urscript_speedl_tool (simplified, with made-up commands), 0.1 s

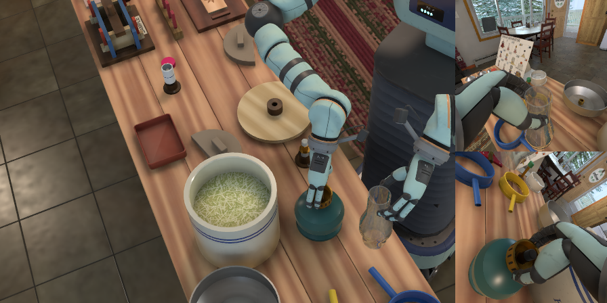R 79 1240 765, -1 100 1, -38 1 -92, 50, tips 13 8 104, 17 72 105, 3 71 105. L 181 1053 624, -64 77 2, 2 -1 100, 36, tips 13 -14 105, 17 -63 106, 3 -62 105. Base. Camera 1367, -8 81 58, 99 10 0

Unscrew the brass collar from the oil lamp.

right: speedl(in_tool([0.003, -0.006, 0.007, 0.00, -0.02, -2.07]), a=5)
right: rq_move(143)
right: set_thumb([0.000, 0.000, 0.000])
right: set_index([0.000, 0.000, 0.000])
right: set_middle([0.000, 0.000, 0.000])
left: speedl(in_tool([0.000, 0.000, 0.000, 0.00, 0.00, 0.00]), a=5)
left: rq_move(189)
left: set_thumb([0.000, 0.000, 0.000])
left: set_index([0.000, 0.000, 0.000])
left: set_middle([0.000, 0.000, 0.000])
set_base([0.000, 0.000, 0.00])
